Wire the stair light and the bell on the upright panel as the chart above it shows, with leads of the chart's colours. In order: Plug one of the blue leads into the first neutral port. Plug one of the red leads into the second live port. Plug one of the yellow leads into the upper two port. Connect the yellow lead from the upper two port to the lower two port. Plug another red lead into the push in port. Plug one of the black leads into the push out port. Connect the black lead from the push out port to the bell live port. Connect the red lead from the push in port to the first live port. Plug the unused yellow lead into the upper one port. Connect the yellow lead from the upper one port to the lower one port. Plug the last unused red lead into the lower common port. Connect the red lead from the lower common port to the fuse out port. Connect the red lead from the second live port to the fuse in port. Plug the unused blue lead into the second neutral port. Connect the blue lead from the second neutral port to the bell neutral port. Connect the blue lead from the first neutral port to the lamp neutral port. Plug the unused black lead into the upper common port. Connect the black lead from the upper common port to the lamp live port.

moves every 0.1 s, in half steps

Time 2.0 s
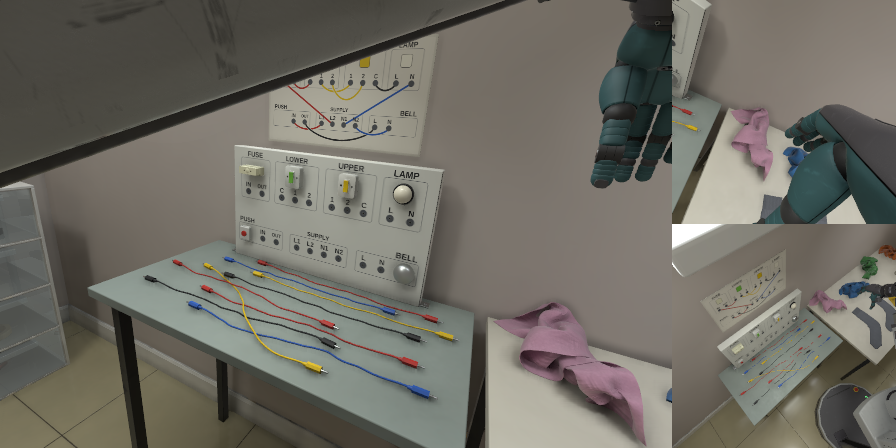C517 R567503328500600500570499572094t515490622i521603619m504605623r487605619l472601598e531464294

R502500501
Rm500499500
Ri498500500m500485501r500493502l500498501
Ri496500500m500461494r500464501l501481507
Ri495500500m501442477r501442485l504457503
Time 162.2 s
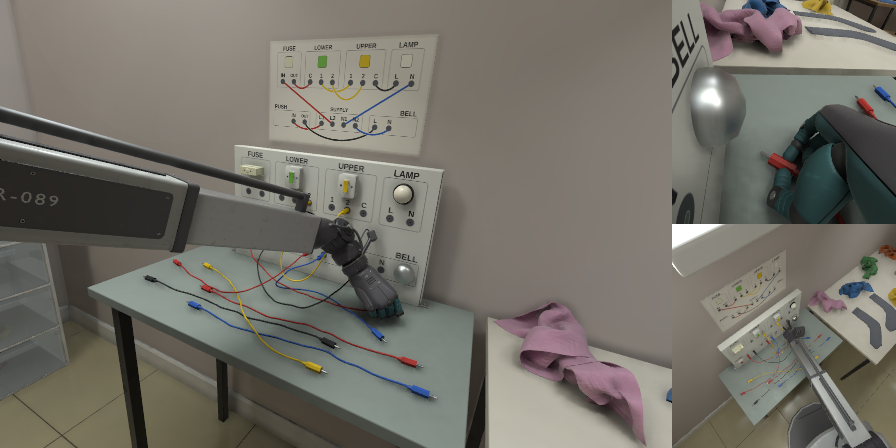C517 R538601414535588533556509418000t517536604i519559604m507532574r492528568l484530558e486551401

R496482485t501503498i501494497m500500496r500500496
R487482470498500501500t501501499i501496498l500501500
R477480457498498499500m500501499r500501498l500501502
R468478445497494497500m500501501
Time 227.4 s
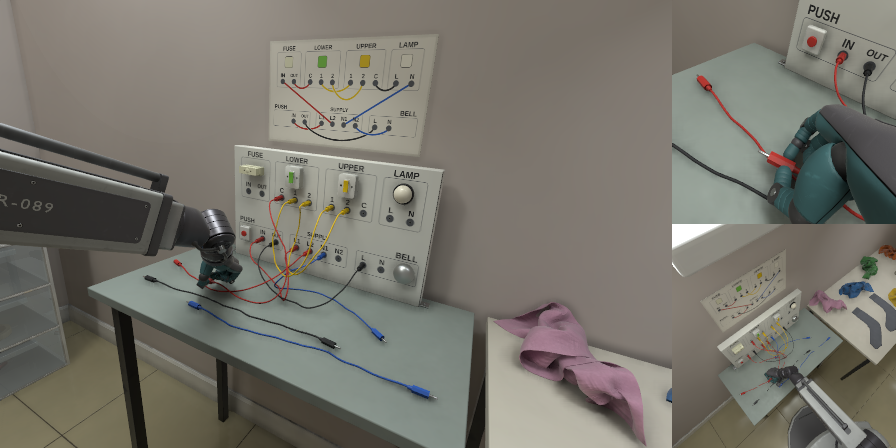C517 R426596422459591504527508596000t518538603i518562604m507532571r492528565l483531556e431542372

R502462501m500501501r500501499
R502476501r500501500l501500503
hold
hold
hold
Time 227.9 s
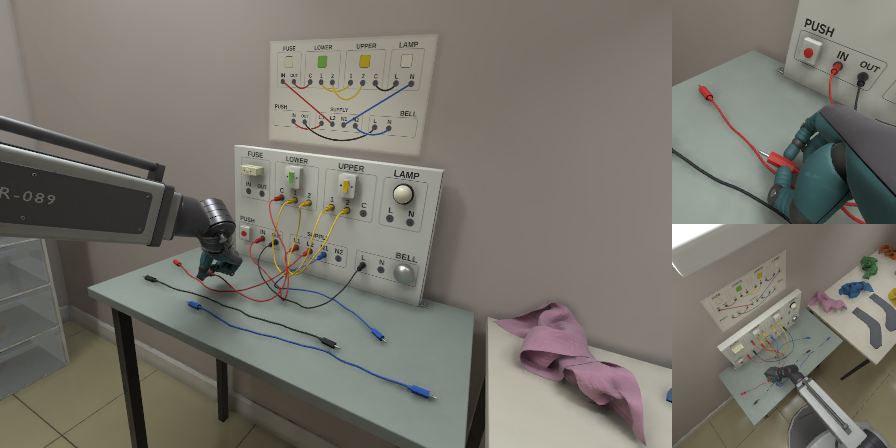C517 R426592423459591504527508596000t517538604i518562604m507533572r492529566l483531558e430538372

R504486507
R509468516502504499500
R515456531503514497500
R518452543505522496500
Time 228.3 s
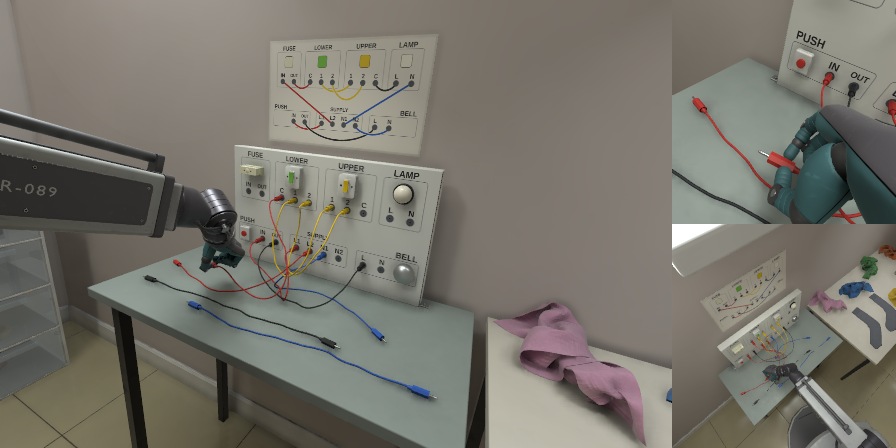C517 R427586426460591507532506595000t517538604i518562604m507533572r492529566l483531558e430534374

R521448552507528494500
R522446554509534493500t501504498i501496498m500500501
R517448551510536493500t501505497m500500499r500500497
R513454546510536491500t501506497i501495497l501500500
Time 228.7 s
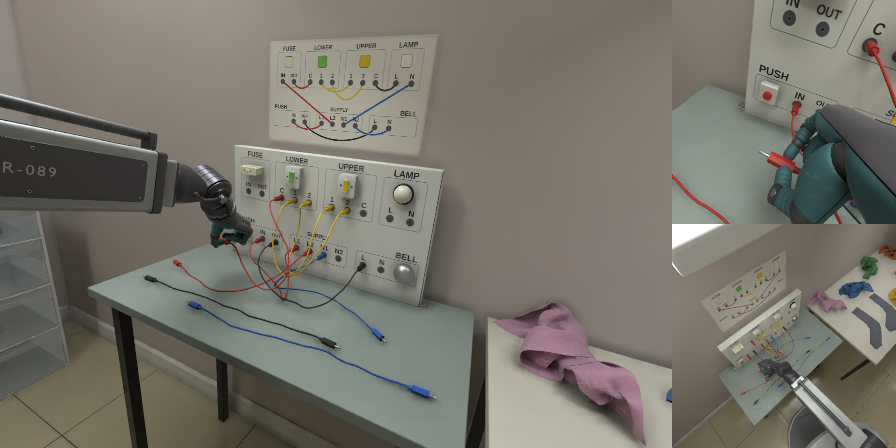C517 R431574438468592521553499585000t518539603i519562604m507533573r492529566l483531558e426526380

R509460539508536491500t501506497i501494497m500500498l500500499
R505462534509536493500t501507496i501493496m500500498
R502464529510536493500
R498468521510536491500
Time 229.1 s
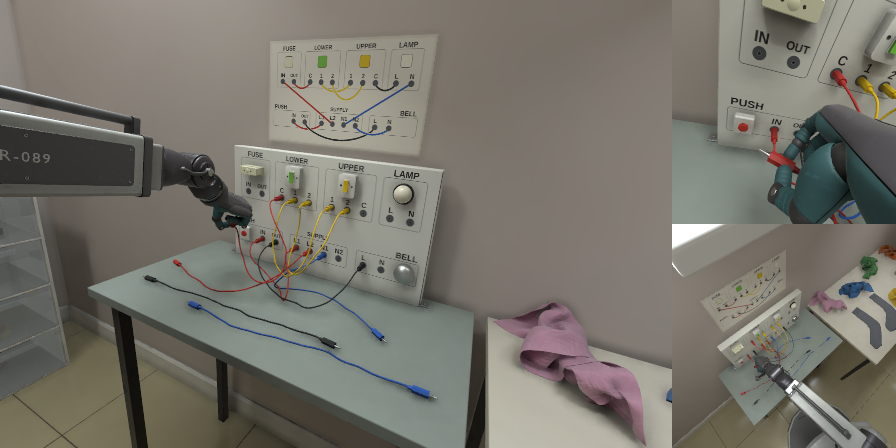C517 R433566446480592534574491567000t518539603i518562604m507533570r492529565l483531557e417521385

R498472515508536491500r499500498
R499472511509536493500
R499474504509536493500
R499478498508538491500
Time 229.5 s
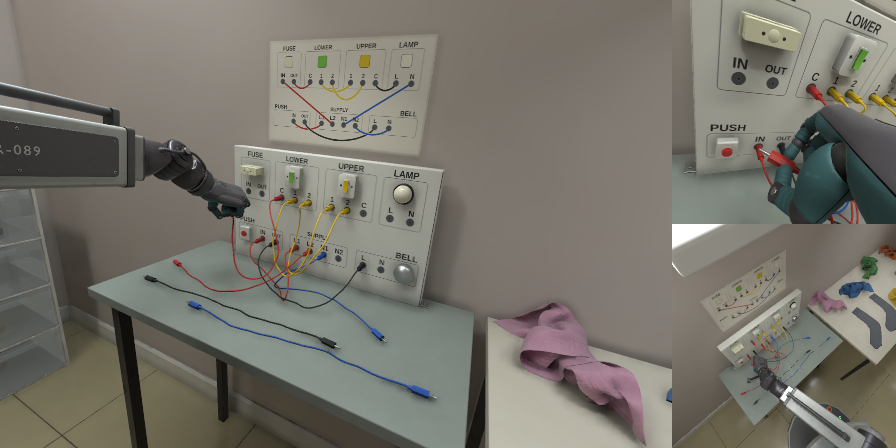C517 R432559449496590543588483544000t518540603i518562604m507533570r492529564l483531557e407518388

R500480492510538491500
R500480485510536491500
R502484479509536493500
R505486480509536493500
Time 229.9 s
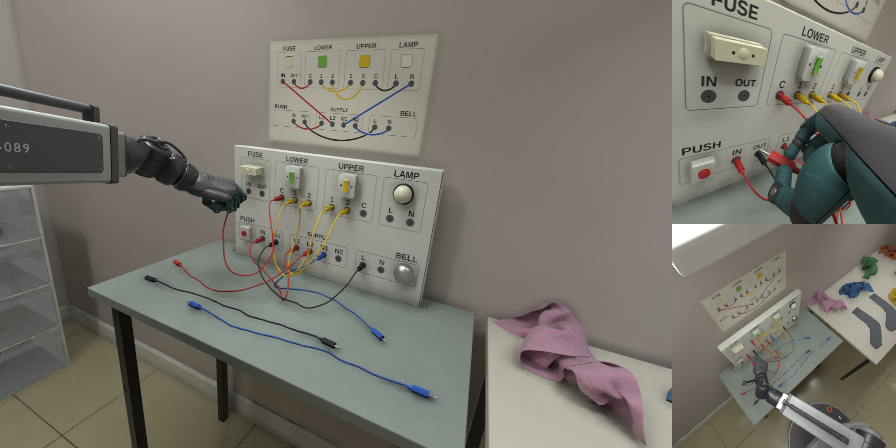C517 R432555446514587548595475517000t518540603i518562604m507533570r492529564l483531557e397518389

R510488497508536491500
R513490517506536492500
R516492529507536494500
R516492533509536493500
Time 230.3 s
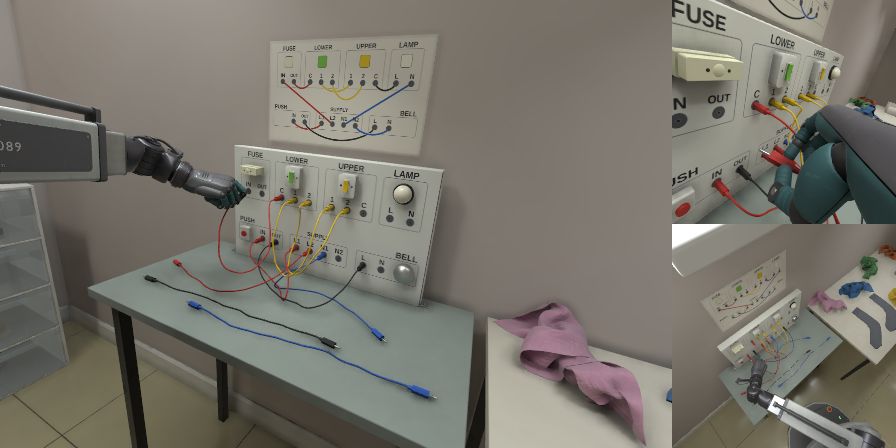C517 R435552448532583547595470489000t518540603i518562604m507533570r492529564l483531557e392519400

R519494536508534491500t500504498i501495498
R520496540506532492500t500503498i501496498
R524500549503520497500t500502499i501497499m500500501r500500499l501500501
R526502555m500500502l501500502
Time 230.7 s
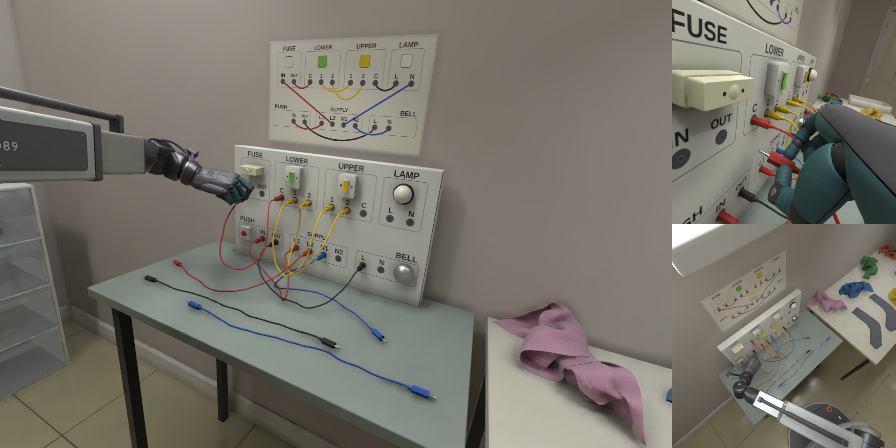C517 R439551457545579542589467468000t518539603i519562604m507533570r492529564l483531557e391521417

R523502545t500503498
R515500531t500502499m500500502r500501500l501500503
R509500516t500503499
hold
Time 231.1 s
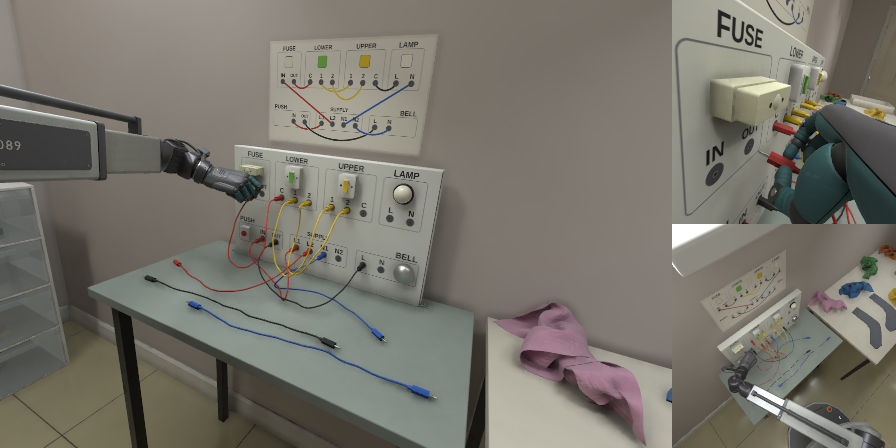C517 R443551465545579542589467468000t517539603i519562604m507533573r492530566l483531558e394521424

Rm500500501r499500500
hold
hold
hold
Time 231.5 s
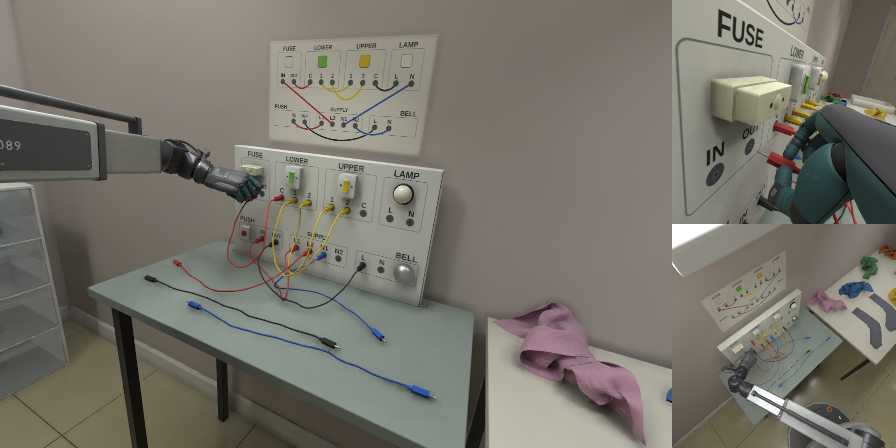C517 R443551465545579542589467468000t517539603i519562604m507533573r492530567l483531559e394521424

R504500501500502500500
R505500505501504498500
R507500509501506498500
R507500510502506499500
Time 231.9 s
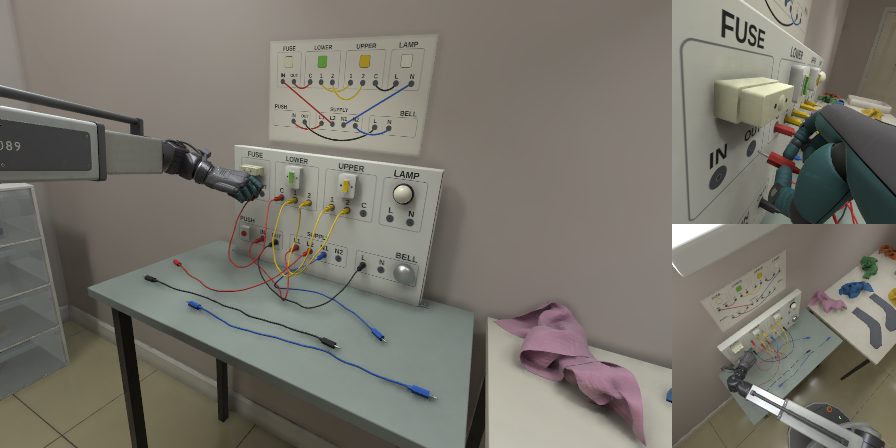C517 R443551466547578541587466465000t517539604i519562604m507533573r492530567l483531559e394522426

R507500510
R507500509500500500500
R506500507
R505500505
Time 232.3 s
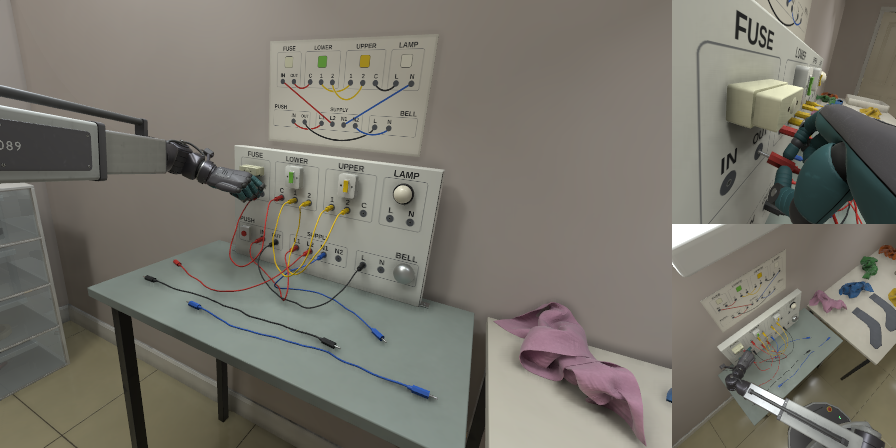C517 R444551467548578541587466464000t517539603i519562604m507533573r492530567l483531559e395522429

hold
Rt502504498r500500498
Ri500496498m500500498r500500497l501500500
Rt502506497i500495497l501500499
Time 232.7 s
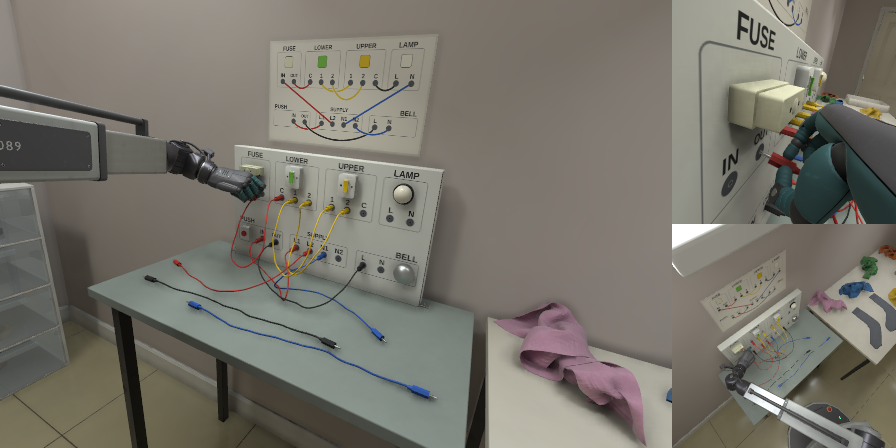C517 R444551468548578541587466464000t517539603i519562604m507533573r492530566l483531559e395522429

R501500498i501494497m500500497
R500500494t501504498i500497499r500499497
R500500492t501503498i500499499m499500500r500500498
R498500492m500500502r500500499l501500502
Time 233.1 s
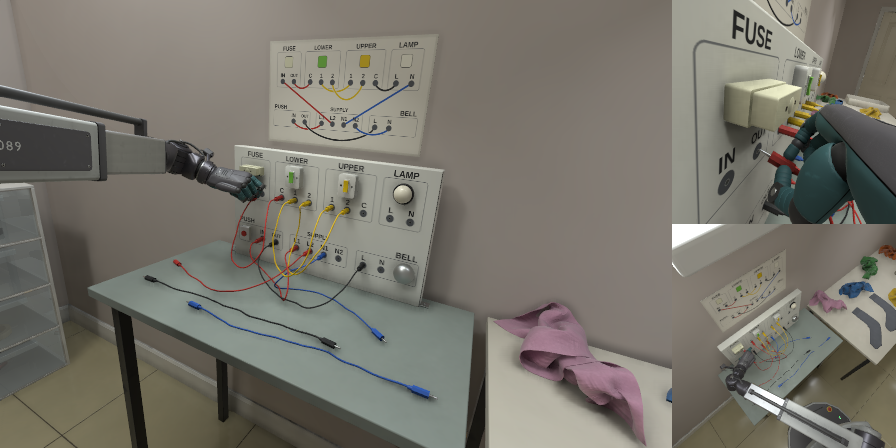C517 R444551467548578541587466464000t518539604i518561604m507533571r492529564l483531557e394522428

R498500494r499500500
R501500496i500497499m500500502l501500503
hold
hold
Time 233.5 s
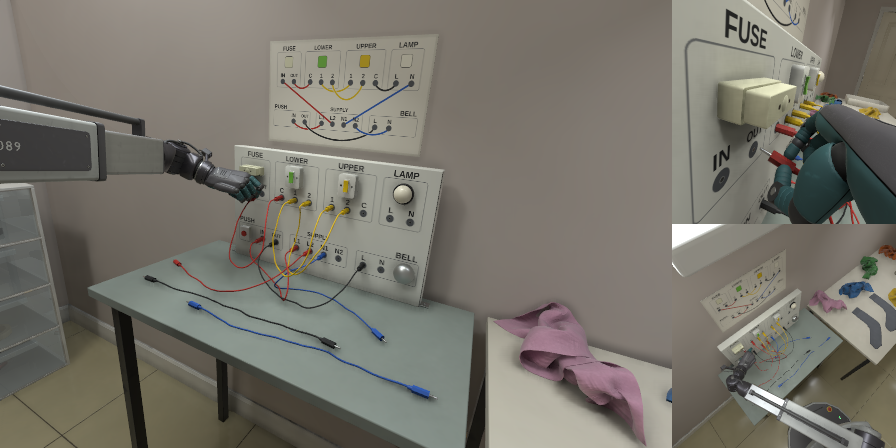C517 R443551466548578541587466464000t518539603i518562604m507533573r492529566l483531559e394522427

hold
hold
R503502503498496501500m500500501r500500499
R502504506497494503500
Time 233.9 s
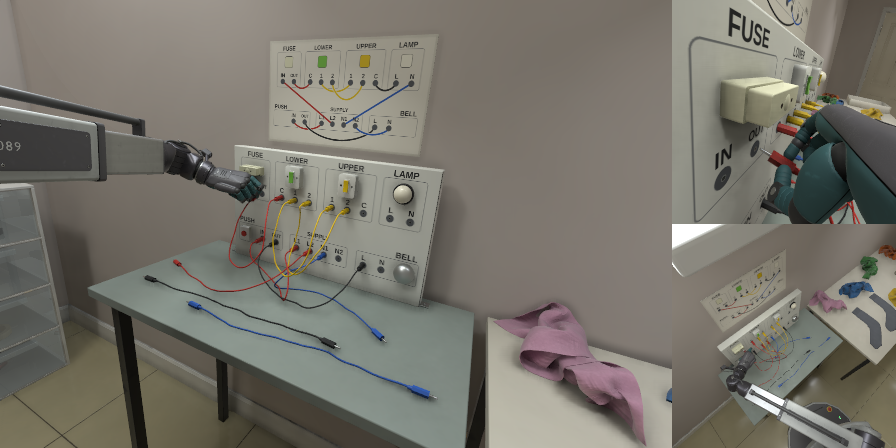C517 R443552466547578541588466466000t518539603i518562604m507532573r492529566l483531559e394522427

R504502507499496502500
R507500509
R509500508
R508502506
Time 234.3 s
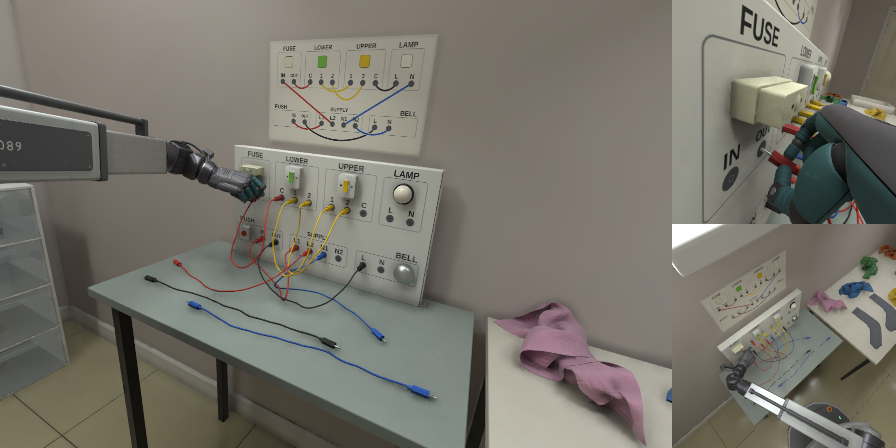C517 R444552468546579542588466467000t518539603i518562604m507532574r492529566l483530559e395522428

hold
hold
hold
hold
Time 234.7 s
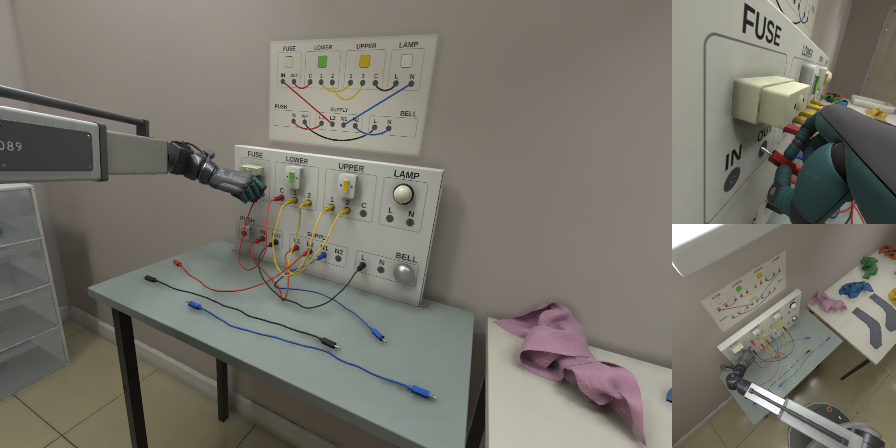C517 R444552468546579542588466467000t518539603i518562604m507532574r492529566l483530559e395522428

R501500498
R500500494
R497500490
R497500490
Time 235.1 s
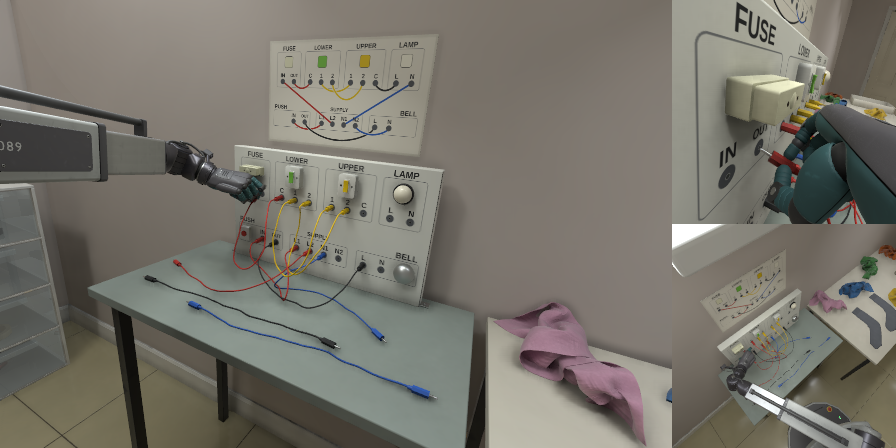C517 R444552467546579542588466467000t518539603i518562604m507532574r492529566l483530559e395522427

hold
hold
hold
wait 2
R502498501498506501500
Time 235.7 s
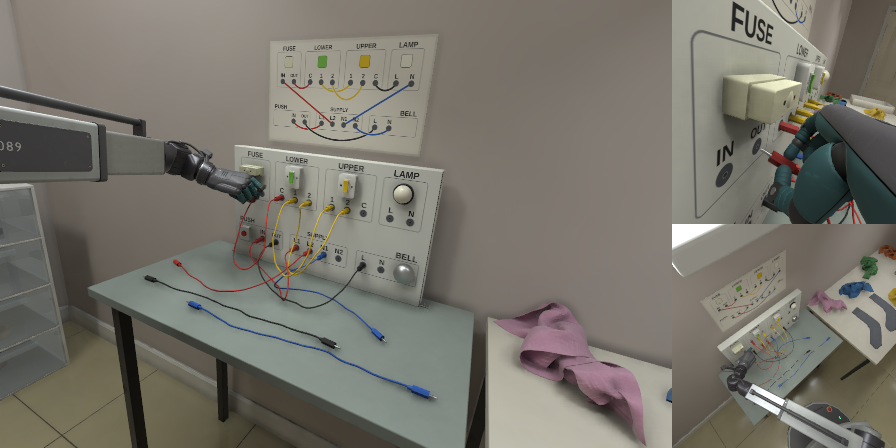C517 R444552467546579541588466467000t518539603i518562604m507532574r492529566l483530559e395522427

R503498503496514501500
R504500505496512501500
R506500507
R506500507
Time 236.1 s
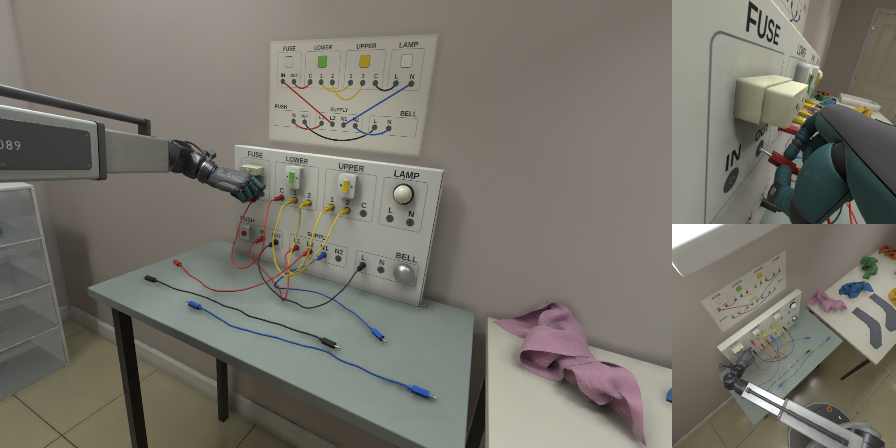C517 R444552468548580537586466462000t518539603i518562604m507532574r492529566l483530559e394522432

R508500506
hold
hold
R502500501
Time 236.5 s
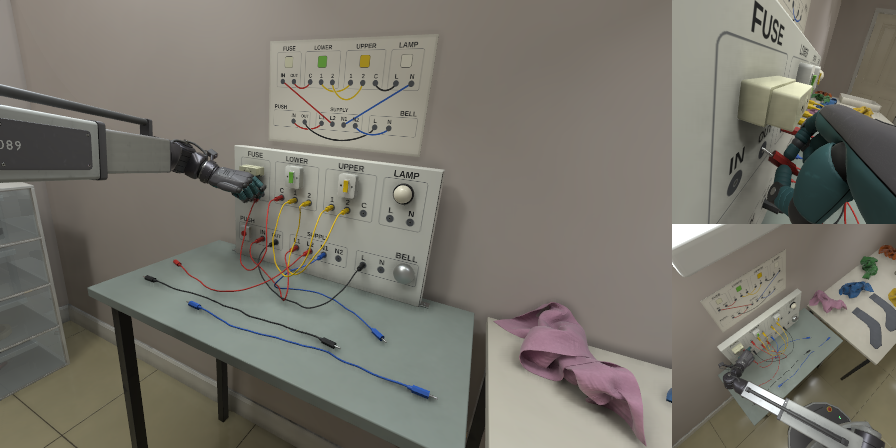C517 R445552468548580537586466462000t518539603i518562604m507532574r492529566l483530559e395522432

hold
hold
hold
hold
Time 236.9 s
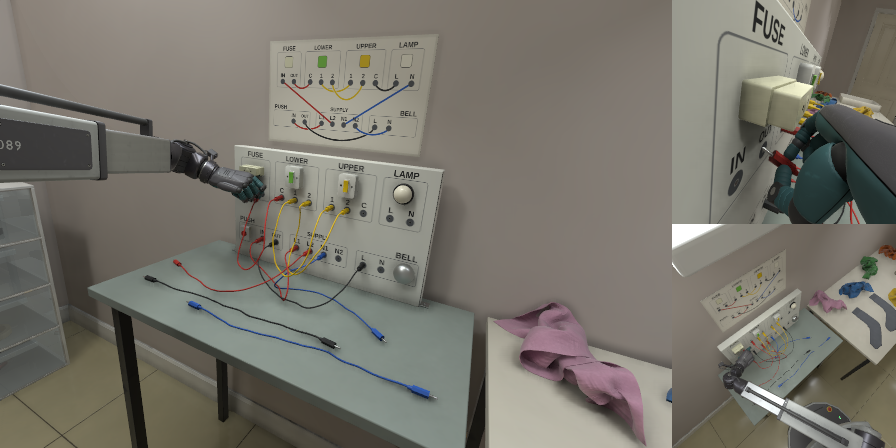C517 R445552468548580537586466462000t518539603i518562604m507532574r492529566l483530559e395522433

R501500496
R500500494
R498500492t499502499
R498500492
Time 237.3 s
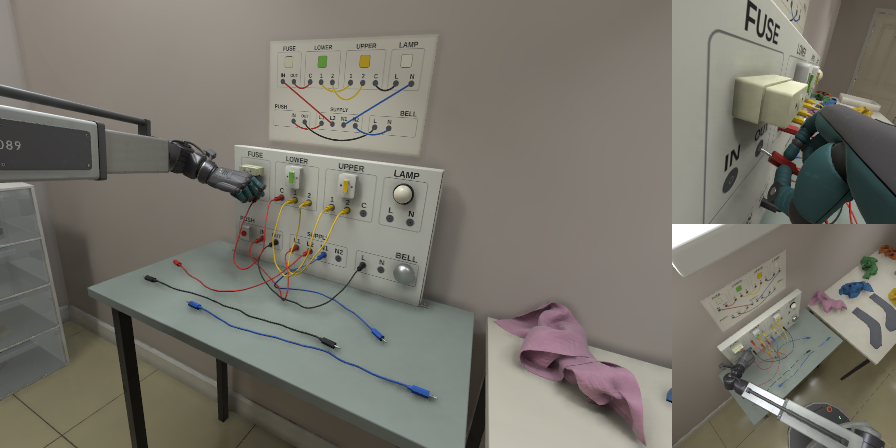C517 R444552467548580537586466462000t518539603i518562604m507532574r492529566l483530559e395522431

R500500494
hold
hold
hold
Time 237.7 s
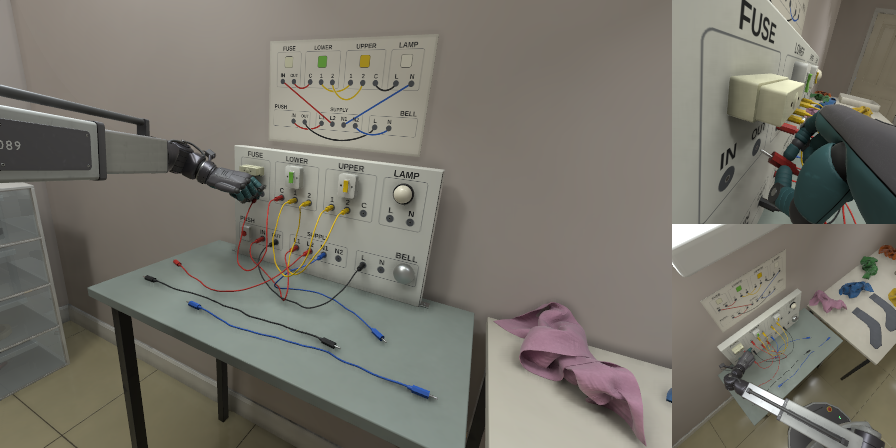C517 R444552467548580537586466462000t517539604i518562604m507532574r492529566l483530559e394522431

hold
hold
hold
hold
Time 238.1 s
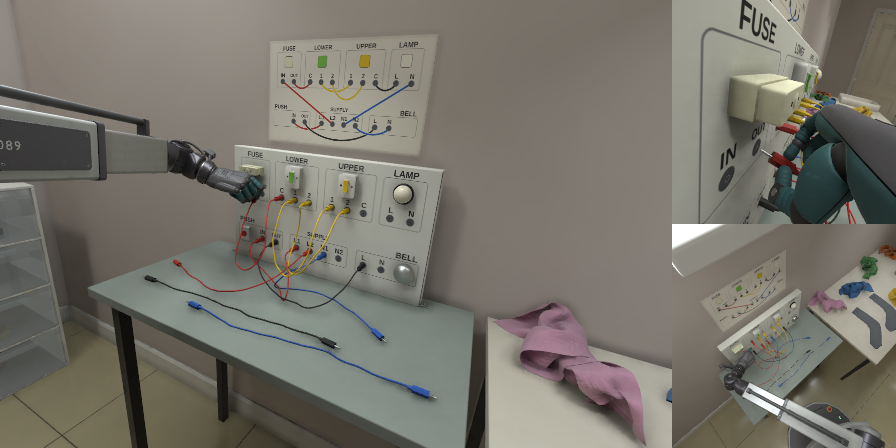C517 R444552467548580537586466462000t517539604i518562604m507532574r492529566l483530559e394522431

hold
hold
hold
hold
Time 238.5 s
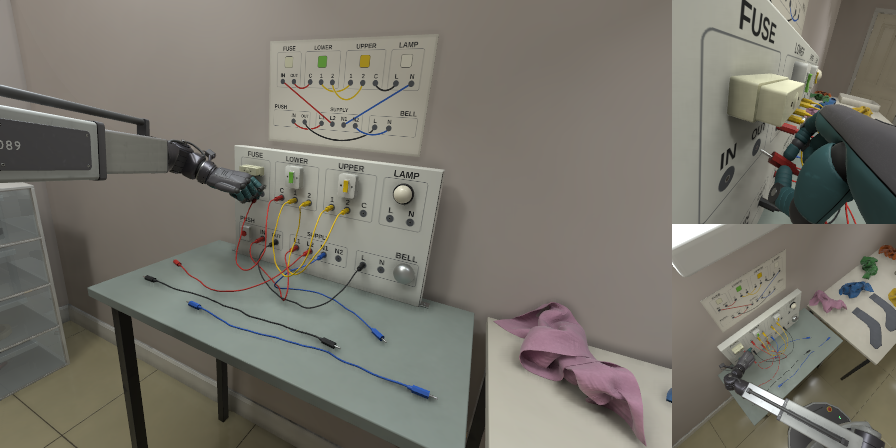C517 R444552467548580537586466462000t517539604i518562604m507532574r492529566l483530559e394522431

hold
Rt500503498
R498502494
R491508482501496504500
R480520474501492510500
R471538471500488515500
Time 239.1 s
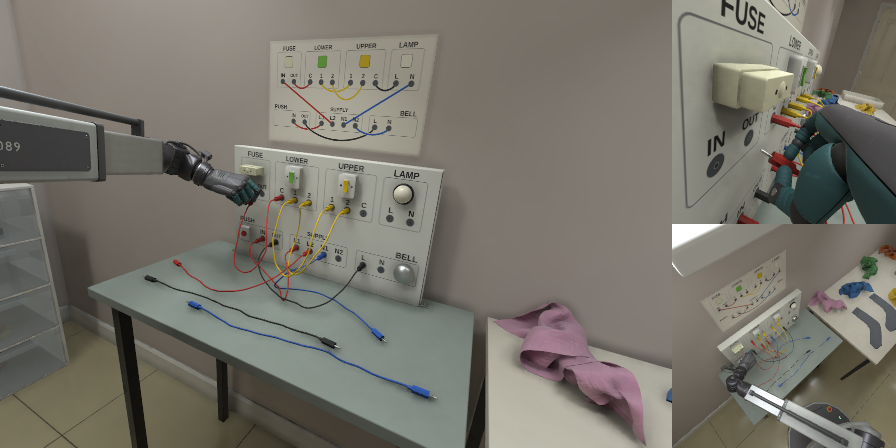C517 R441555464544581538588469464000t517539603i518562604m507532574r492529566l483530559e393522426

R465558473501484518500
R460576476501480525500t501503498
R457586481501478527500t501504497i501497498m500500499r500500498l501500500
R456592485501478525500t501505497i501496498m500500498r500500497
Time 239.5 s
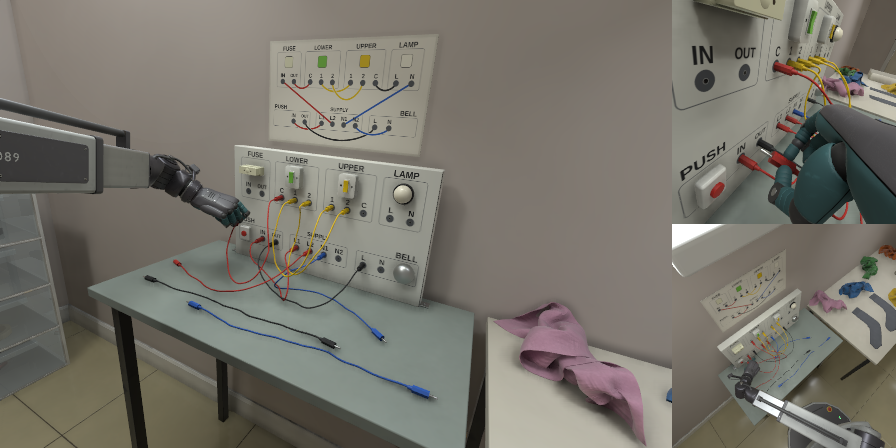C517 R432570459525586544596484477000t517539603i518562604m507532574r492529566l483530559e391530415

R459594489501478525500t501506497i501495498m500500497l500500499
R464592491501480525500t501507496i501494498
R471584494502482522500i501494497
R478572496501484518500m500500499l501501500
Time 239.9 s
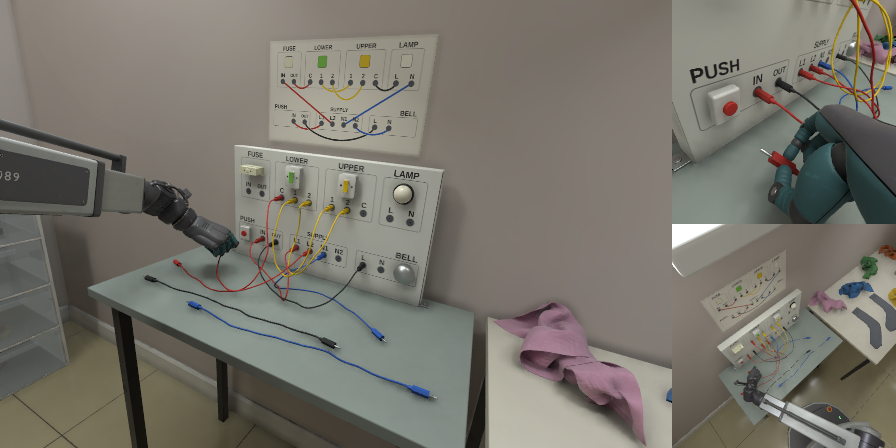C517 R422591457503588547600501492000t518539604i519561604m507532571r492529564l482530557e392542408

R486556496500488515500t501508495i501494497
R495540497501492510500
R499528498500496506500
R502522499t500506496i500497499l501500500
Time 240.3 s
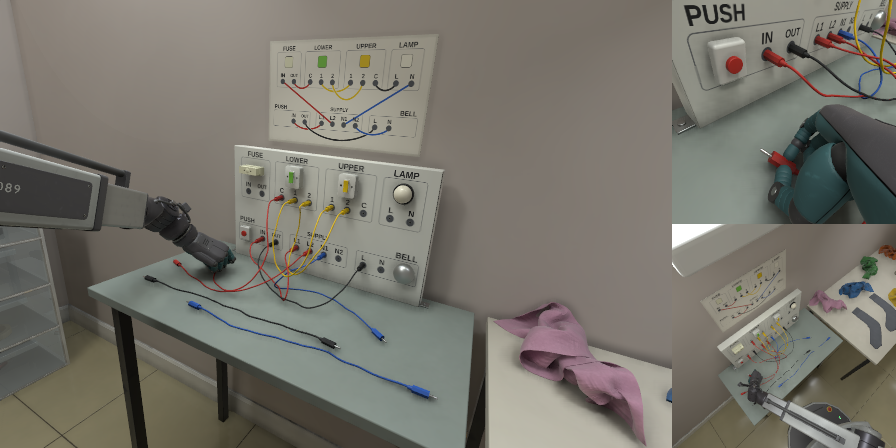C517 R419601457493588548600508498000t518540604i519561603m507532570r492529564l483531557e394548406

R502514501t500503497i500499500
R502510499t500504497i500498500m500500501l501500501
Rt500505497i501496499
hold
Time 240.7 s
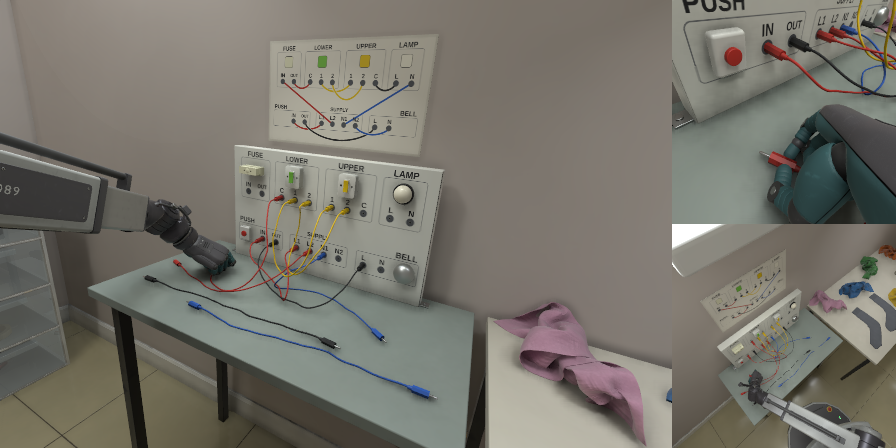C517 R420602457493588547600509499000t518540602i519562604m507532571r492529564l483531557e394550407

Rt500506497i501494498m500500499l501500500
Rt500507497
R502502501i501493497
R502496499
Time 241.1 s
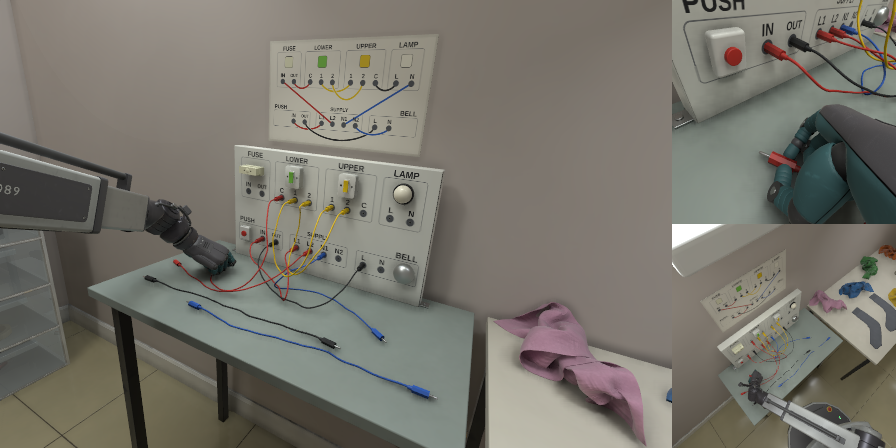C517 R420602457493588547600509499000t518540602i519561604m507532570r492529564l483531557e394550407

R502496499t500503498i500497499
Rt500500499i500501500r500500501l500500501
Rt500499499r500500501l500500501
Ri500501500r500500499l501500500
